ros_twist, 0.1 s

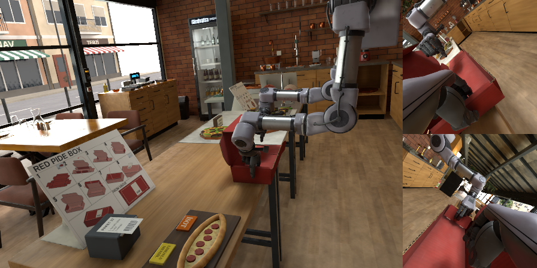R 425 -6 912, -2 45 -89, -3 89 45, 0, tips 21 44 80, 20 47 125, 5 43 74, -11 40 66, -27 37 59. L 379 217 842, 7 -1 -100, -12 99 -2, 24, tips 15 -28 124, 22 -67 125, 5 -67 125, -12 -43 56, -28 -40 50. Base. Camera -37 1245 1339, 51 -81 -27, -86 -50 -11

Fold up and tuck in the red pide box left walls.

right_twist: {linear: {x: -0.001, y: 0.025, z: -0.170}, angular: {x: 0.00, y: 0.00, z: 0.00}}
right_gripper: {position: 0.000}
right_thumb: {thumb_x: 0.000, thumb_y: 0.000, thumb_z: 0.000}
right_index: {index_x: 0.000, index_y: 0.000, index_z: 0.000}
right_middle: {middle_x: 0.000, middle_y: 0.000, middle_z: 0.000}
right_ring: {ring_x: 0.000, ring_y: 0.000, ring_z: 0.000}
right_little: {little_x: 0.000, little_y: 0.000, little_z: 0.000}
left_twist: {linear: {x: 0.000, y: 0.000, z: 0.000}, angular: {x: 0.00, y: 0.00, z: 0.00}}
left_gripper: {position: 0.009}
left_thumb: {thumb_x: 0.000, thumb_y: 0.000, thumb_z: 0.000}
left_index: {index_x: 0.000, index_y: 0.000, index_z: 0.000}
left_middle: {middle_x: 0.000, middle_y: 0.000, middle_z: 0.000}
left_ring: {ring_x: 0.000, ring_y: 0.000, ring_z: 0.000}
left_little: {little_x: 0.000, little_y: 0.000, little_z: 0.000}
cmd_vel: {linear: {x: 0.000, y: 0.000}, angular: {z: 0.00}}
